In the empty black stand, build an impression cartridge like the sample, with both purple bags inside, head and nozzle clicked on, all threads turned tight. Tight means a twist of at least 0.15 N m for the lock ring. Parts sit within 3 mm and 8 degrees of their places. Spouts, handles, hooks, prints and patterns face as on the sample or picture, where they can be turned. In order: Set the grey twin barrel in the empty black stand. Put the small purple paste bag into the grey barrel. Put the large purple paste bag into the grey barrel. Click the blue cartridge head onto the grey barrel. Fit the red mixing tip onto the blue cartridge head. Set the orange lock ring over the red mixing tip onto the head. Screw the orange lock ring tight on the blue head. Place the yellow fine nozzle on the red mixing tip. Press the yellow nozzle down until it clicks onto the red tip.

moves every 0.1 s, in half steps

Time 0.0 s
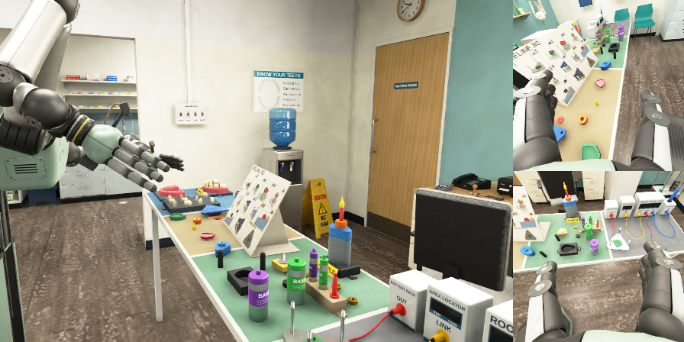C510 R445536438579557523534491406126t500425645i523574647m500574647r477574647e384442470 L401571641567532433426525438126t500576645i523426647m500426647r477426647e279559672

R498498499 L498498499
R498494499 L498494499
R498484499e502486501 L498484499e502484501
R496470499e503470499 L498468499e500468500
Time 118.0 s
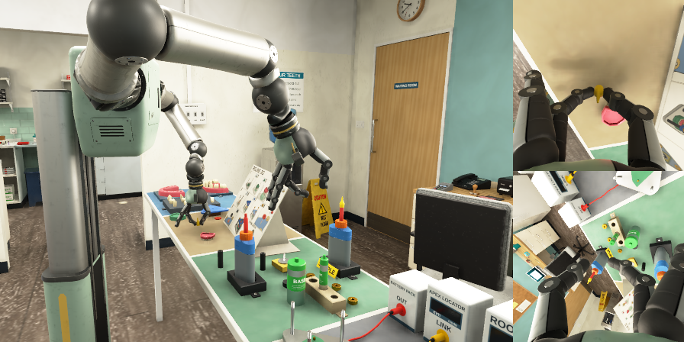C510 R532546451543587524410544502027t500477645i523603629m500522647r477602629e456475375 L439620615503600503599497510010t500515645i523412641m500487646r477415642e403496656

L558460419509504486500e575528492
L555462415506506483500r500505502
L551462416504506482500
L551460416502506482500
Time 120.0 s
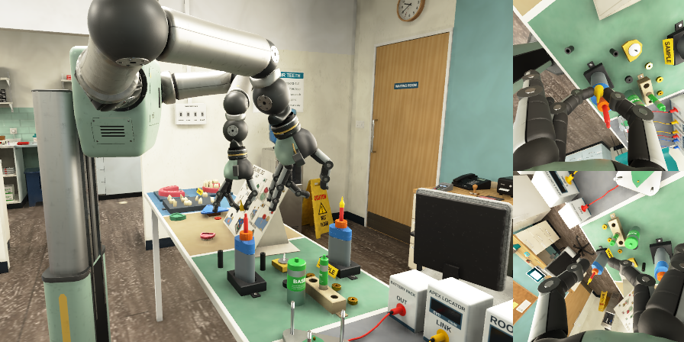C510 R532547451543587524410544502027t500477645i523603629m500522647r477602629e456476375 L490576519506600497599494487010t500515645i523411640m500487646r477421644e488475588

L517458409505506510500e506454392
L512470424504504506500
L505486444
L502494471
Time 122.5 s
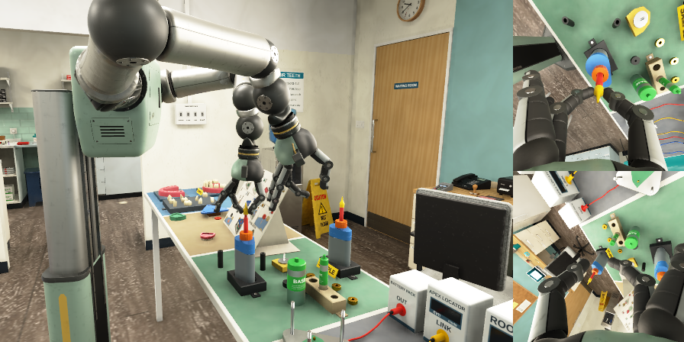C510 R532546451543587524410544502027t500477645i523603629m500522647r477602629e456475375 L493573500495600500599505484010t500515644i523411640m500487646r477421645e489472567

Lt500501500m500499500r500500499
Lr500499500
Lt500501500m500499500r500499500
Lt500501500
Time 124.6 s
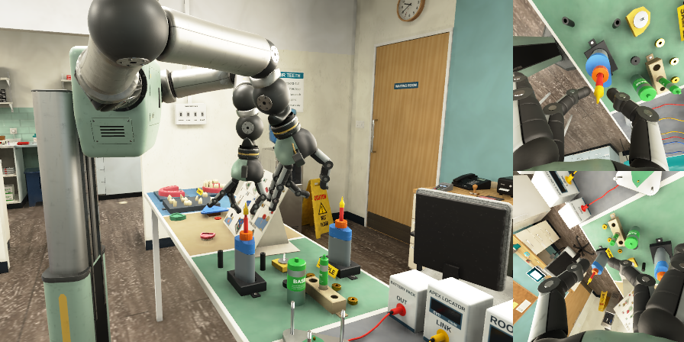C510 R532546451543587524410544502027t500477645i523603629m500522647r477602629e456475375 L493573500495600500599505484024t500522645i523399631m500480647r477400632e489472567

L497504501t500507500m500493500
L497508503t500510500m500490500
L497514503501500498500t500511500m500489500
L497522503499500496500t500512500m500488500
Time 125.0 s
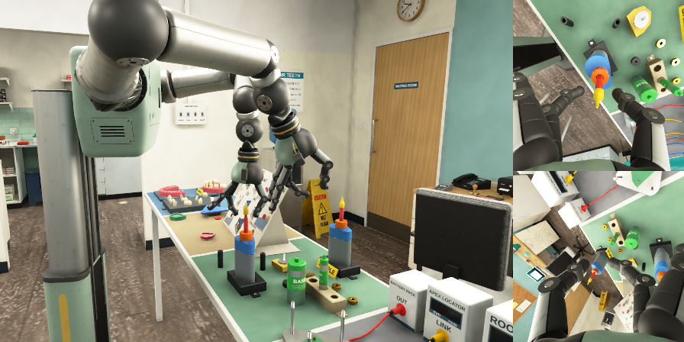C510 R532546451543587524410544502027t500477645i523603629m500522647r477602629e456475375 L493576500495600500599505484045t500532645i523399631m500469647r477400632e489474567

L497526501t500513500m500488500
L497528501499500497500t500513500m500488500
L497530501499500496500t500513500m500488500
L497530503499500496500t500513500m500488500
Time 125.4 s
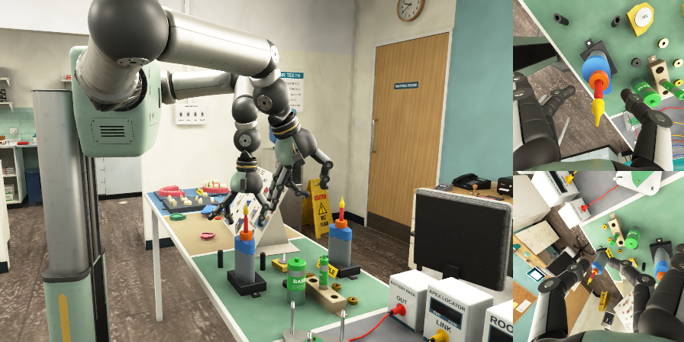C510 R532546451543587524410544502027t500477645i523603629m500522647r477602629e456475375 L493583500498600500599502484073t500546645i523399630m500455647r477400632e490478566

L497526501t500513500m500488500
L497524501499500497500t500513500m500488500
L497520501499500496500t500513500m500488500
L497510501t500511500m500490500
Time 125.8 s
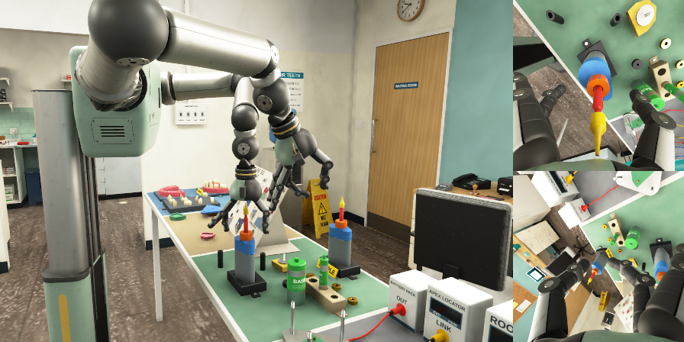C510 R532546451543587524410544502027t500477645i523603629m500522647r477602629e456475375 L493588500500600500599500484102t500560645i523399630m500440647r477400632e490481565

hold
L497500503
hold
hold
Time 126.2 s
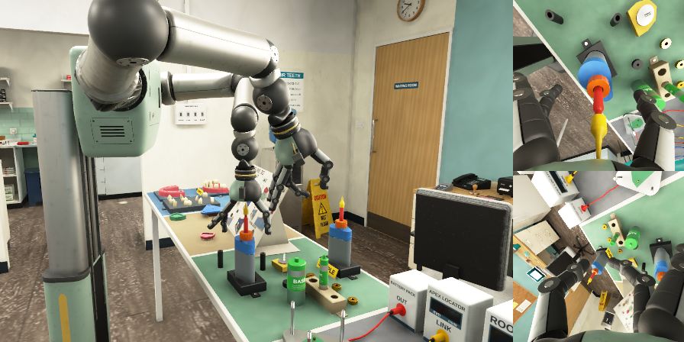C510 R532546451543587524410544502027t500477645i523603629m500522647r477602629e456475375 L493588500500600500599500484111t500565645i523399630m500436647r477400632e490482565

hold
L497506501
L497514501
L497518501
L497516501
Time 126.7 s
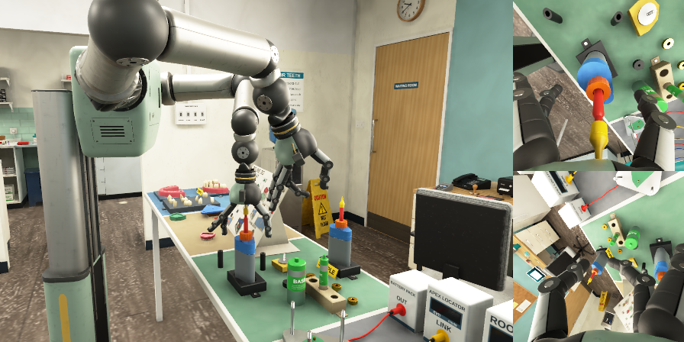C510 R532546451543587524410544502027t500477645i523603629m500522647r477602629e456475375 L493591500500600500599500484112t500566645i523399630m500436647r477400632e490483564

L497514501
L497516503
L497520503
L498522506
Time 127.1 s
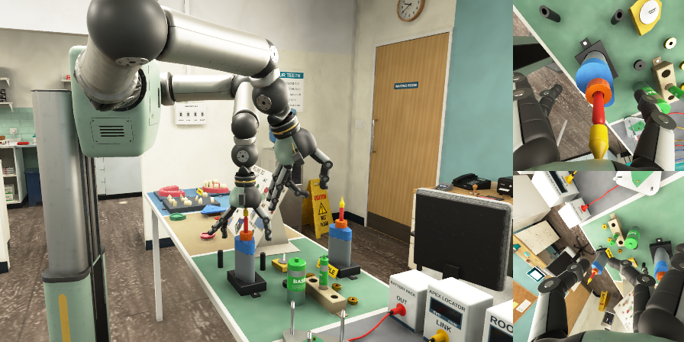C510 R532546451543587524410544502027t500477645i523603629m500522647r477602629e456475375 L493593500501600500599499484112t500566645i523399630m500436647r477400632e490485564

L497526508
L497530508
L498526506
L495526507
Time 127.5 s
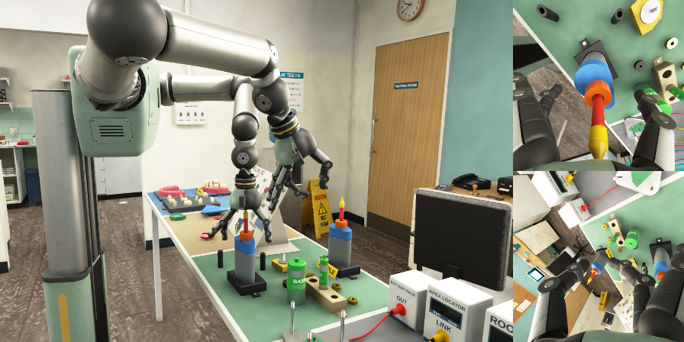C510 R532546451543587524410544502027t500477645i523603629m500522647r477602629e457475375 L493594500501600500599499484112t500566645i523399630m500436647r477400632e490486564

L495528507
hold
L496516505
L497504503
